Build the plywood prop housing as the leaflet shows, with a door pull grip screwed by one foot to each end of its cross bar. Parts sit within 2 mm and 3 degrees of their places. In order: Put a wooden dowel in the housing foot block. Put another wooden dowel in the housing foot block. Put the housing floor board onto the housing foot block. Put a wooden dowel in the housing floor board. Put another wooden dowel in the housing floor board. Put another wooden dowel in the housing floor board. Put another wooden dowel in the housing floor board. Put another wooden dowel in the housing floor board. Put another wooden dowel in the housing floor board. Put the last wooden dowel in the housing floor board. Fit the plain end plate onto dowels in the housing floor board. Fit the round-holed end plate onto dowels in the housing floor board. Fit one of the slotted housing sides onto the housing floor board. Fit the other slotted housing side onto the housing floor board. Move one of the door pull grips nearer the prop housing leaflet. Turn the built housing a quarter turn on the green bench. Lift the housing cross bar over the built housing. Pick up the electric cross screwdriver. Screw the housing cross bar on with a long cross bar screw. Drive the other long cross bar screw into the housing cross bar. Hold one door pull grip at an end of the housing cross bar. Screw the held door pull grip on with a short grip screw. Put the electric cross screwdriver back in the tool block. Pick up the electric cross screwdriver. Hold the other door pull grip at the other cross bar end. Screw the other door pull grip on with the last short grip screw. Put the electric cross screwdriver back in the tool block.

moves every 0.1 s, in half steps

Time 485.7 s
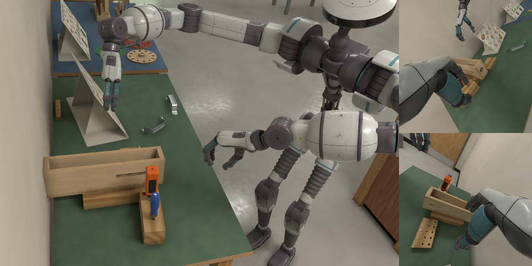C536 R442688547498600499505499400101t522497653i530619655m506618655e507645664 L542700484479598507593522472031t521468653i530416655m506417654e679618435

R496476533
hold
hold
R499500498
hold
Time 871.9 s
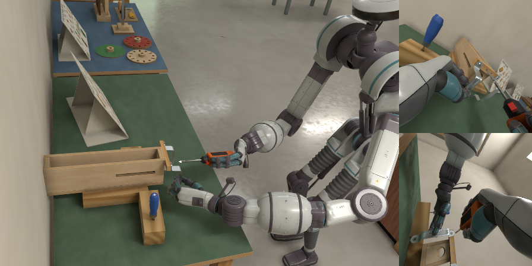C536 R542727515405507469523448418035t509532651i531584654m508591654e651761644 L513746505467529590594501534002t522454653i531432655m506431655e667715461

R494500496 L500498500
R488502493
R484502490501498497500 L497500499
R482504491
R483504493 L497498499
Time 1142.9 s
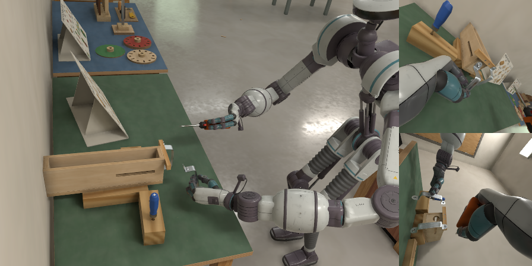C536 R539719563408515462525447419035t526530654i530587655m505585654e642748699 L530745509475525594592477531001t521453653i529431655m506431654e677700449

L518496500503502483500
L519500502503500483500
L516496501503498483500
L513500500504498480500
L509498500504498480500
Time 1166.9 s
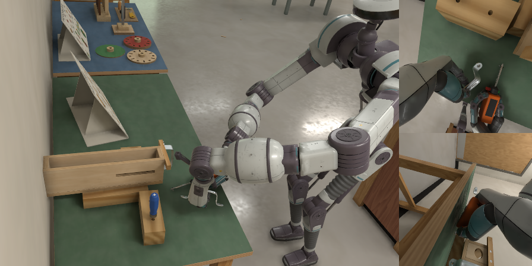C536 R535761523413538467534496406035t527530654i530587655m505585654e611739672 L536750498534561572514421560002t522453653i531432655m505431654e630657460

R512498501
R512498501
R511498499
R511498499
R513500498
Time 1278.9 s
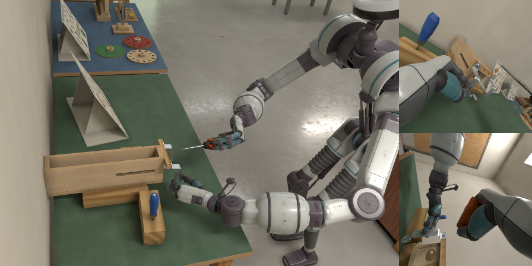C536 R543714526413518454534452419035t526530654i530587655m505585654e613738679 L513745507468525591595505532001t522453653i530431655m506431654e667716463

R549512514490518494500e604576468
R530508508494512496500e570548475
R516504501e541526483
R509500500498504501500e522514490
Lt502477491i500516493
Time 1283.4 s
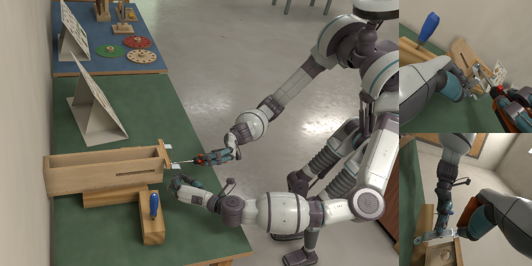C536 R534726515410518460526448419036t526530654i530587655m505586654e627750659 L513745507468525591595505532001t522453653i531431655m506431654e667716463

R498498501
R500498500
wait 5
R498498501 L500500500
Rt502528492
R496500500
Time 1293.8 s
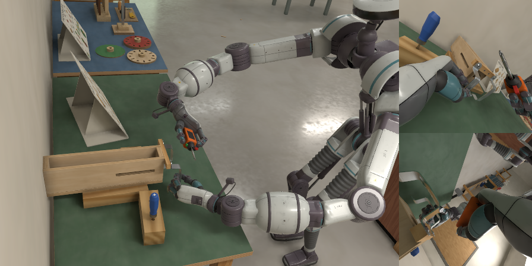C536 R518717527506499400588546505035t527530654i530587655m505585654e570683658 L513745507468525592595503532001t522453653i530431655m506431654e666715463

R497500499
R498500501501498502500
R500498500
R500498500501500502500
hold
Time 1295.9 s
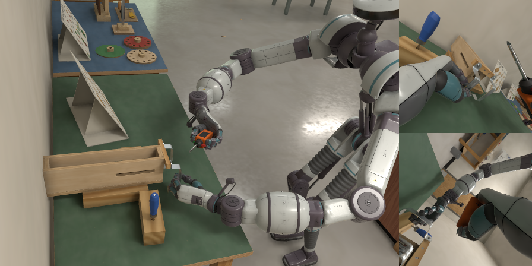C536 R529714527460491409591508459035t527530654i530587655m505585654e582701685 L513745507468525592595503532001t522453653i530431655m506431654e666715463

R536498501489526477500
R535496499489526477500
R535498499489526477500
R535498499489528477500
R535498499489528477500
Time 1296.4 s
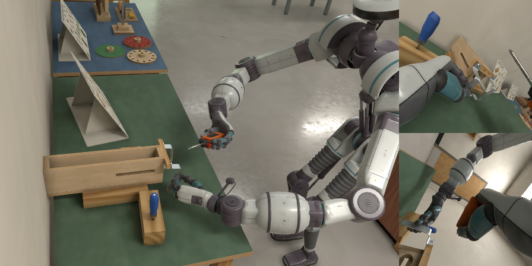C536 R536714528438495422578485439035t527530654i530587655m505585654e593714691 L513745507468525592595503532001t522453653i530431655m506431654e666715463

R535498499489526477500
R534500497489526477500
R531500496489528477500
R530500497489528477500
R528500498489528477500
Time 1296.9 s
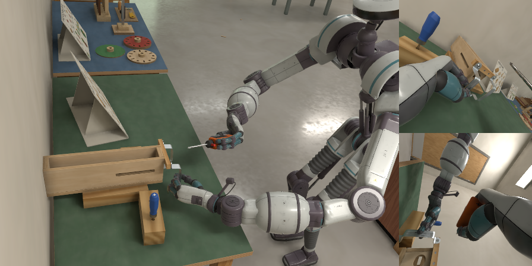C536 R544715528419505441553462424035t527530654i530587655m505585654e608732688 L513745507468525592595503532001t522453653i530431655m506431654e666715463

R527502496490528478500
R524502495490528478500
R521502497491524482500
R516500497493518486500
R510500497496512491500
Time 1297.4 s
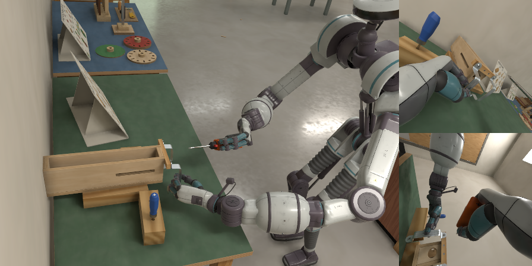C536 R548716528411516457530450419035t527530654i530587655m505585654e627748677 L513745507468525592595503532001t522453653i530431655m506431654e666715463

R506500499497508495500
R504500500498504496500
hold
hold
R495508489
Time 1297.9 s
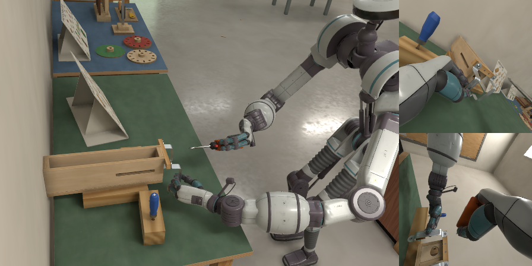C536 R549716528410518459527448419035t527530654i530587655m505585654e630750674 L513745507468525592595503532001t522453653i530431655m506431654e666715463

R489520477
R484528468
R484530468500502500500
R483526470
R483524475
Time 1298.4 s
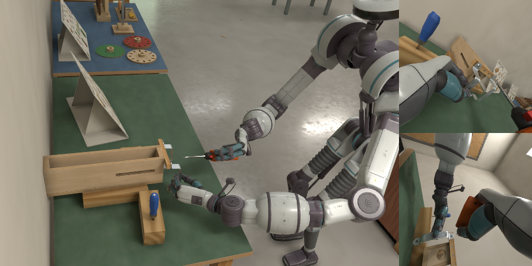C536 R544723520410517460526448419035t527530654i530587655m505586654e633753665 L513745507468525592595503532001t522453653i530431655m506431654e666715463

R480514481
R479510488
R479502493
R480502494
R484500494
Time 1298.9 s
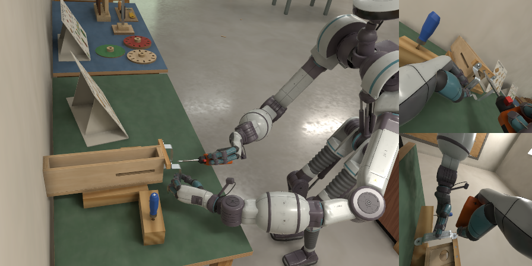C536 R539726517410518460526448418035t527530654i530587655m505586654e631752660 L513745507468525591595503532001t522453653i530431655m506431654e666715463

R487500495499500498500
R492498497
R495498498
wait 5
Lt503478492m500510495
hold
hold
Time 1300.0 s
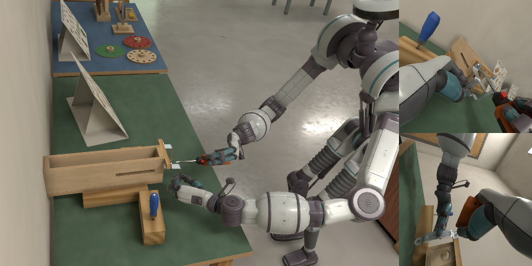C536 R537726516410518460526448419035t527530654i530587655m505586654e630752659 L513745507468525592595503532001t522453653i530431655m506431654e666715463

L501500502503500501500
L500500504505500502500
hold
hold
hold
hold
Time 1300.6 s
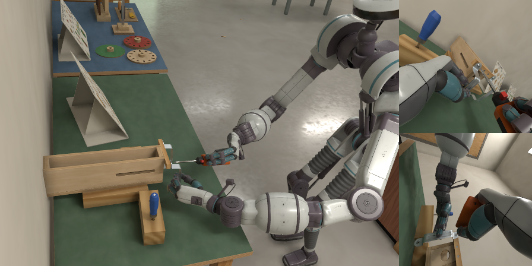C536 R537726516410518460526448419035t527530654i530587655m505586654e630752659 L512745508468522592595503532001t522453653i530431655m505431654e666717465

hold
L502498499497500499500
L503498496495500498500
hold
hold
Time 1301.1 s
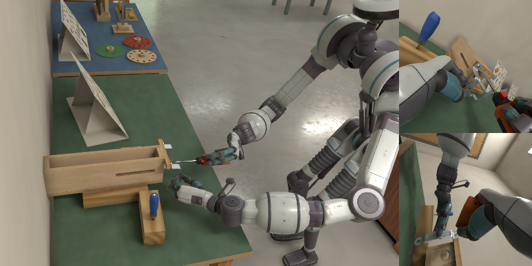C536 R537726516410518460526448419035t527530654i530587655m505586654e630752659 L513745507468525592595503532001t522453653i530431655m505431654e667716463

hold
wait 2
L501500502503500501500
L500500504505500502500
hold
hold
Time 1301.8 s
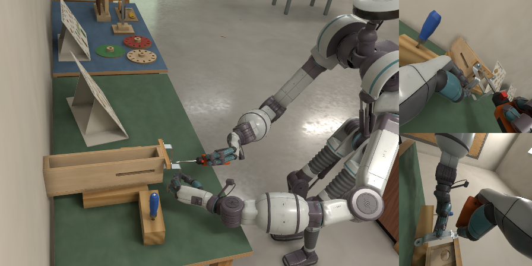C536 R537726516410518460526448419035t527530654i530587655m505586654e630752659 L512745508468522592595503532001t522453653i530431655m505431654e666717465

hold
R498496501t500538487i500476493m500490497
R498496501501498497500t501541485i500474492m500489496
R496496502t501542485i500473492
R498496501501500497500
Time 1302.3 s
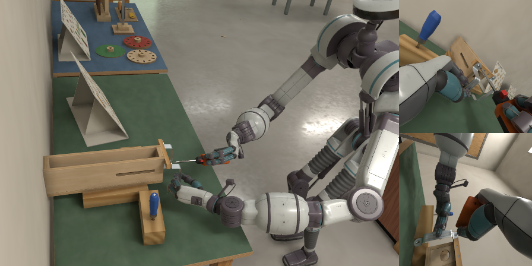C536 R536726517411519460526448419035t526531654i531587655m505586654e627751660 L512745508468522592595503532001t522453653i530431655m505431654e666717465

R500498500501500497500
Rt501542484
Rm501488496
hold
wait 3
R500500500
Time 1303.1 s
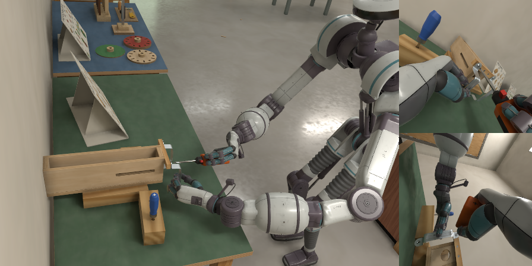C536 R536725516411520460525448418035t526531654i532587655m506586654e627750661 L512745508468522592595503532001t522453653i530431655m505431654e666717465

R497500499
hold
R495498498
R495498498
R495498498
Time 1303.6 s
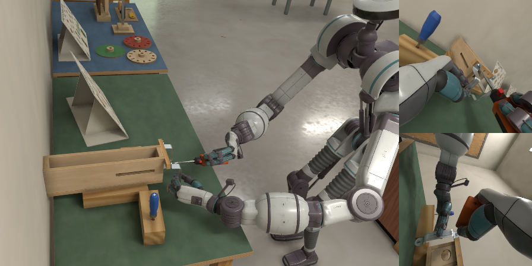C536 R535726516411520460525448418035t526531654i532587655m506586654e626750660 L512745508468522592595503532001t522453653i530431655m505431654e666717465

R497498499
R497498499
hold
R497498499
Lt502478491m501510495
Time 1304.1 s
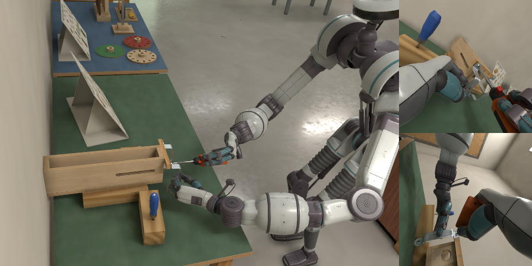C536 R534726516411520459525448419035t526531654i532587655m506586654e625750660 L512745508468522592595503532001t522453653i530431655m505431654e666717465

R496498502
R496498500
hold
R501500502
R501500502t502541484i498473491
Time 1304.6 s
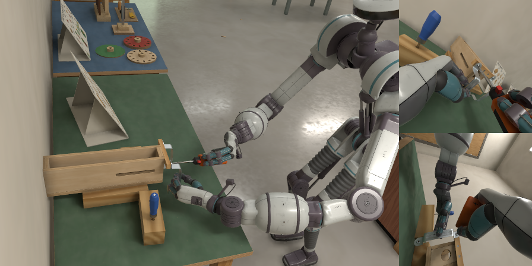C536 R534726516411520459525448419035t526531654i532587655m506586654e625749660 L512745508468522592595503532001t522453653i530431655m506431654e666717465

hold
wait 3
R498498501 L500500500
R496498500
R493500499
R490500498
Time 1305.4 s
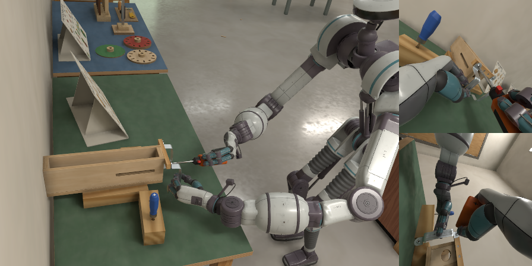C536 R534726516411520459526448419035t527531654i531587655m506586654e625749660 L512745508468522592595503532001t522453653i530431655m506431654e666717465

hold
L498502501
hold
hold
L499500498
hold
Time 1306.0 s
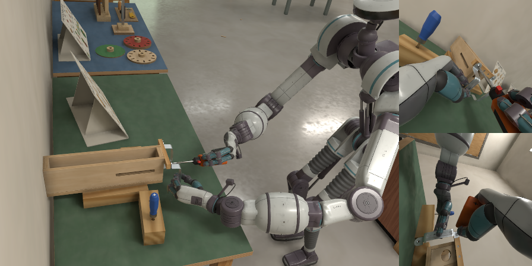C536 R534726515411520459526448418035t526531653i531587655m506586654e624749660 L512745508468522592595503532001t522453653i530431655m506431654e666717465

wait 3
L497502499
hold
Rt504541484
hold
hold
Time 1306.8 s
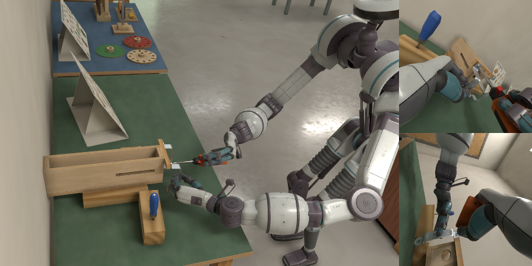C536 R534726515411520459526448418035t527531653i531587655m506586654e624749660 L512745508468522592595503532001t522453653i530431655m506431654e666717465

hold
hold
L498500501
R493500499
R496500500
hold
R498498501
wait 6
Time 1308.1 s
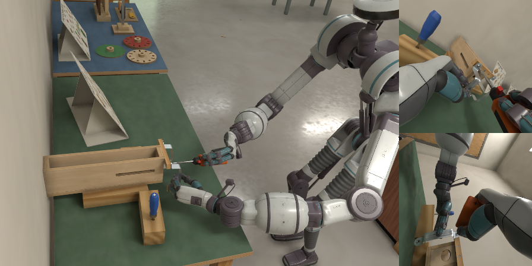C536 R534726516411520459526448418035t527531653i531587655m506586654e625749660 L512745508468522592595503532001t522454653i529432655m506432654e666717465

R493500499
R490500498
R486502498
R483502497 L497502499
hold
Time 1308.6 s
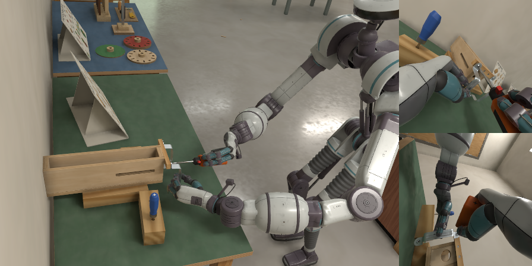C536 R534726515411520459526448418035t527531653i531587655m506586654e624749659 L512745508468522592595503532001t522453653i529431655m506431654e666717465

Rt499541485
hold
hold
hold
hold
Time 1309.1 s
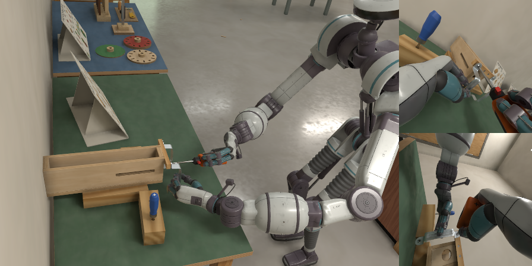C536 R534726515411521460525449418035t522531653i531586655m506588654e624749660 L512745508468522592595504532001t522453653i529431655m506431654e666717465

L497504499
hold
hold
R480500496
R478500495 L497504499
R473500495
